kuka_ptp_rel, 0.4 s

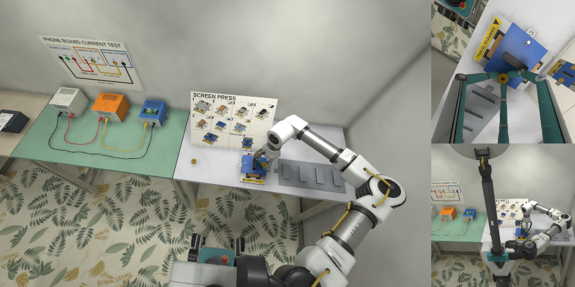R joints 94 51 -97 97 -90 84 -135, 526 -203 45, 0 0 -100, 100 2 0, 21, tips 0 -18 198, 15 8 199, -14 10 199. Torso joints 335. Base. Camera 86 -2 994, 50 5 -87, 10 -100 -1

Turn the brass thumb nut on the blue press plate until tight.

PTP_REL {A1 -0.70, A2 -0.12, A3 0.37, A4 -0.17, A5 -0.38, A6 -0.03, A7 49.27}
GRIP(6.7)
SET_middle({middle_x -1.2, middle_y -1.0, middle_z 0.2})
SET_torso({t1 2.8})
